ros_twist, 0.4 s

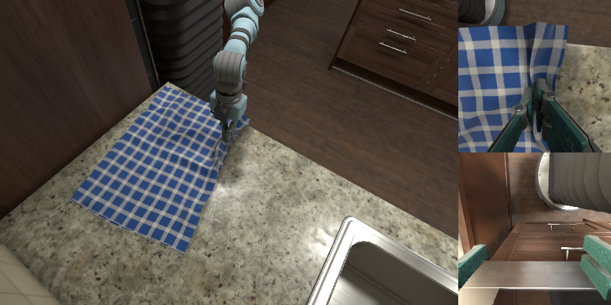R 222 -252 876, 0 0 -100, 0 100 0, 120. L 370 527 931, 0 1 -100, -10 99 1, 2. Camera 747 768 1527, -46 -28 -85, -57 82 3

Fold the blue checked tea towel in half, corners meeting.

right_twist: {linear: {x: 0.000, y: 0.000, z: 0.000}, angular: {x: 0.00, y: 0.00, z: 0.00}}
right_gripper: {position: 0.120}
left_twist: {linear: {x: 0.001, y: 0.000, z: 0.018}, angular: {x: 0.00, y: 0.00, z: 0.00}}
left_gripper: {position: 0.000}
